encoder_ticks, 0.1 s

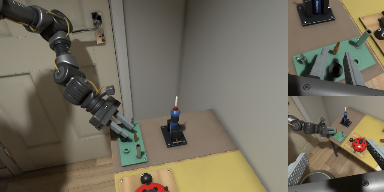R joints 105 32 -62 138 -65 2 -49, 396 -15 500, 24 73 -64, 96 -26 6, 110. L joints 7 58 -57 115 19 -44 -125, 473 347 46, 78 -5 -62, -7 -100 -1, 29. Torso joints 813. Camera 682 -83 586, -24 73 -64, 96 29 -3
3246,2414,1343,3615,1306,2072,1496,110,2132,2704,1399,3361,2268,1543,629,29,813

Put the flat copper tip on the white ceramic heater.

3246,2414,1343,3615,1306,2072,1496,110,2137,2698,1400,3353,2263,1543,633,29,813
